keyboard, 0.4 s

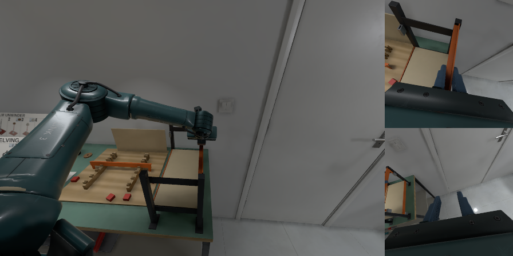R 448 123 127, 16 65 74, 98 -2 -19, 40. L 42 312 505, 5 71 71, 100 1 -8, 15. Base. Head 23 27. Camera 572, 0 45 89, 100 0 0

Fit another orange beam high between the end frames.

L> a1 f7 s1 x15
